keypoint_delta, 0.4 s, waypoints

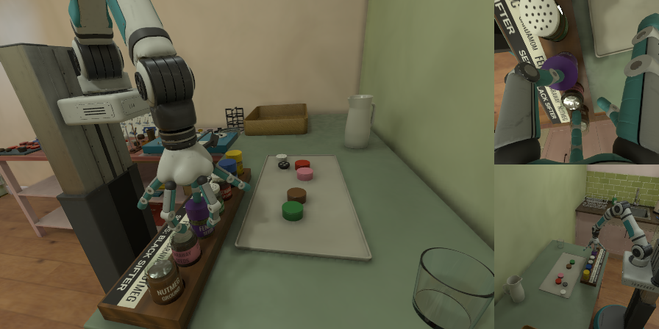R -127 262 385, 0 100 6, 17 6 -98, 75, tips 0 -45 143, 112 -36 130, 27 37 146, -27 38 147, -112 -37 129. Base. Camera 390, -4 40 92, 100 9 0

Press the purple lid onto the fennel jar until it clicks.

R499503506502505480499494492t500500503i501500499m497496500r503496500l500500500 B500500500
